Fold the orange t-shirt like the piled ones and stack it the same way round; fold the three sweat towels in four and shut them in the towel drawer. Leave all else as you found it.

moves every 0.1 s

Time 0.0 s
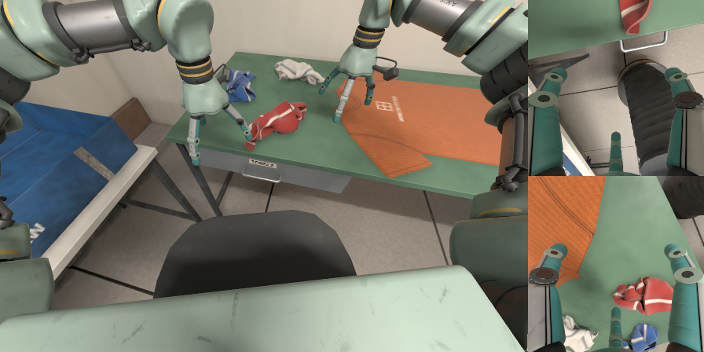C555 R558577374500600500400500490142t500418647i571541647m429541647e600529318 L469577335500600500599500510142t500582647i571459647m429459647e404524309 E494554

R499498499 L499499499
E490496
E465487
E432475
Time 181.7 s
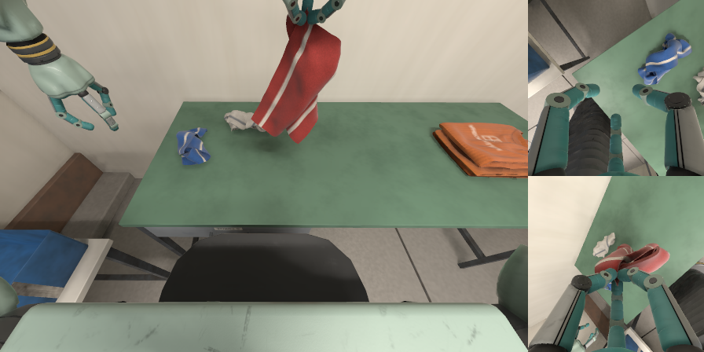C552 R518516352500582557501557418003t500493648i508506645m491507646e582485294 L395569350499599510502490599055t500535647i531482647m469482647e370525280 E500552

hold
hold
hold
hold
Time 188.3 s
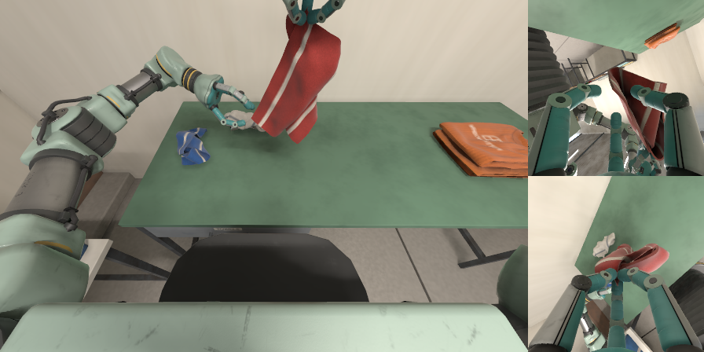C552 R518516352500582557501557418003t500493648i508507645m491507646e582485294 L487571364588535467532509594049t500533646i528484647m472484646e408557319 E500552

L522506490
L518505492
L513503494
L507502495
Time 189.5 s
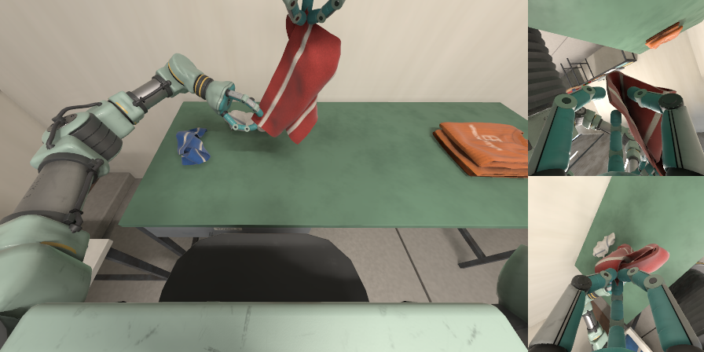C552 R518516352500582557501557418003t500493648i508507645m491507646e582485294 L494574361588535467532509594036t500526646i522488647m477487646e409560319 E500552

Lt500496500i495503500m504502500
Lt500496500i495503500m504502500
Lt500496500i495503500m504502500
Lt500496500i495503500m504503500
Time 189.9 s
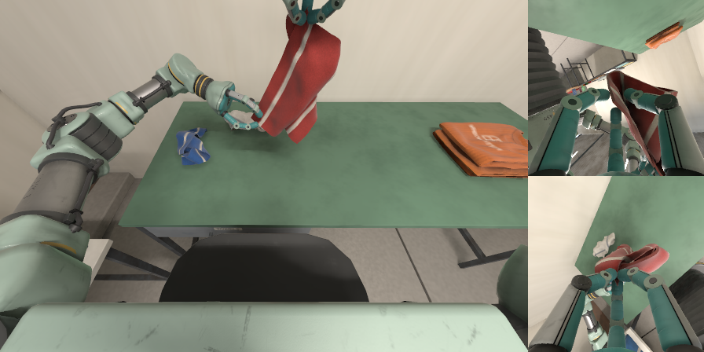C552 R518516352500582557501557418003t500493648i508507645m491507646e582485294 L494574361588535467532509594025t500521646i516491647m482489647e409560319 E500552

Lt500496500i495503500m504503500
Lt500496500i495503499m504503500
Lt500496500i495503499m504502500
Lt500496500i495503500m504502500
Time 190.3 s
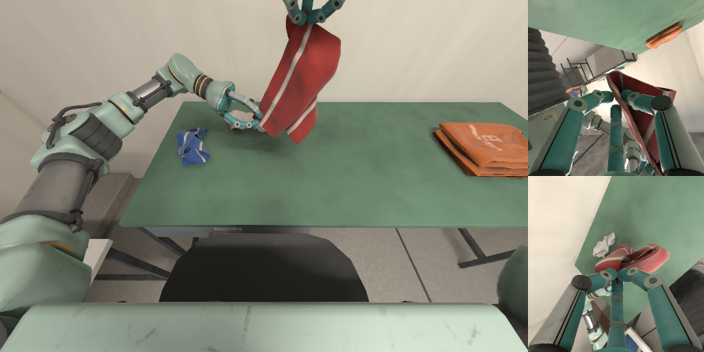C552 R518516352500582557501557418003t500493648i508507645m491507646e582485294 L494574361588535467532509594013t500516646i510494646m487493647e409560319 E500552

Lt500496500m505502500
Lt500496500i496502500m505503500
Lt500496500i495503500m505503500
Lt500495500m505503500
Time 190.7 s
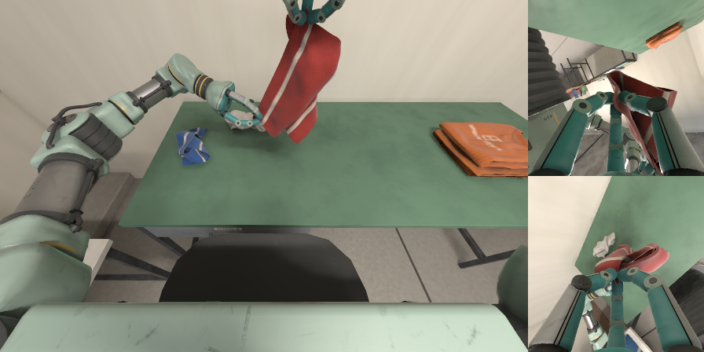C552 R518516352500582557501557418003t500493648i508507645m491507646e582485294 L494574361588535467532509594005t500513647i507496648m492495647e409560319 E500552

Lt500494500i494504499m505503500
Lt500493499i497502498m506504499
Lt500497498m508505498
Lt500483491i479513486m519511487
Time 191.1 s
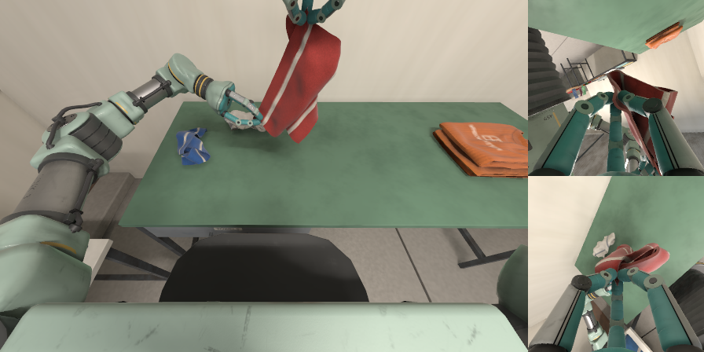C552 R518516352500582557501557418003t500493648i508507645m491507646e582485294 L494574361588535467532509594004t500512649i507495649m493495649e409560319 E500552

Lt500471482i466521471m532519471
Lt500463472i458525455m540524455
Lt500463473m540524456
Lt500464473i459524456
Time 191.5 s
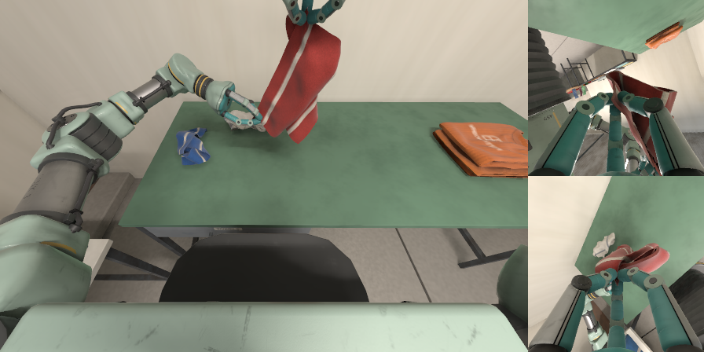C552 R518516352500582557501557418003t500493648i508507645m491507646e582485294 L494574361588535467532509594000t500511648i505496648m495496648e409560319 E500552

hold
hold
hold
hold
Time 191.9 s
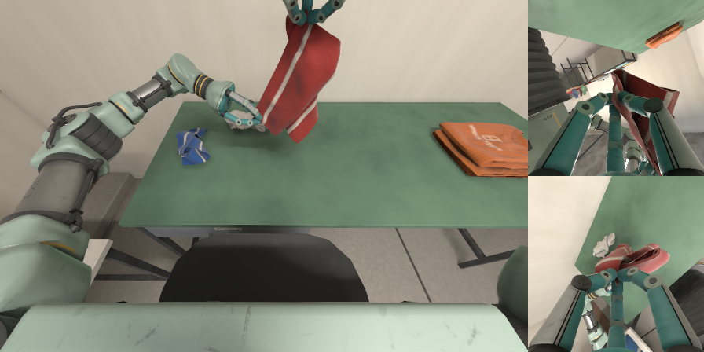C552 R518516352500582557501557418003t500493648i508507645m491507646e582485294 L494574361588535467532509594000t500511648i505496648m495495648e409560319 E500552

hold
hold
hold
hold
Lm539524457
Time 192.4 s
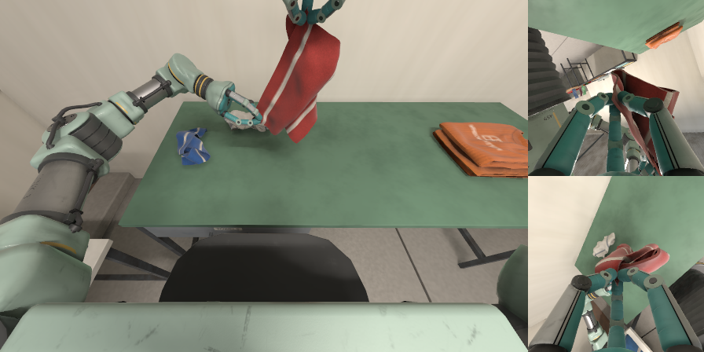C552 R518516352500582557501557418003t500493648i508507645m491507646e582485294 L494574361588535467532509594000t500511648i505496648m495495648e409560319 E500552

hold
hold
hold
hold
hold
L500499498
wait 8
R504500499500499503500 L496493497504496503500
R508502499500498507500 L490488495507492506500
R512503499499498510500 L484482494509489508500
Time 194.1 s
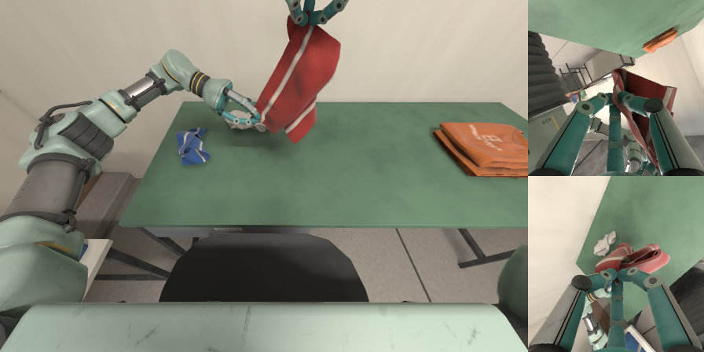C552 R519517352496582557499557418003t500493648i508507645m491507646e584487294 L492572361588540473527506596000t500511648i505496648m495495648e405559317 E500552

R515504499499497510500 L480479493509487509500
R517505500498497510500 L477476492510487509500
R518507501498497511500i465478466 L475474492510487510500
R518507501498497511500 L475473492510487510500
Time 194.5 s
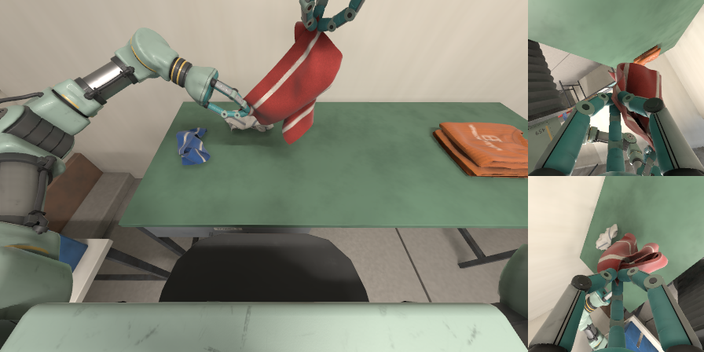C552 R524519353484582555495555417003t500493648i508507645m491508647e593493295 L485565359585551491512498599000t500511648i505496648m495495648e394552311 E500552

R518508501498497511500 L476472492510487509500
R518509500498496511500 L478471492510488509500
R517509500499496511500 L480471492510488509500
R514510500499497511500 L485471492509488509500
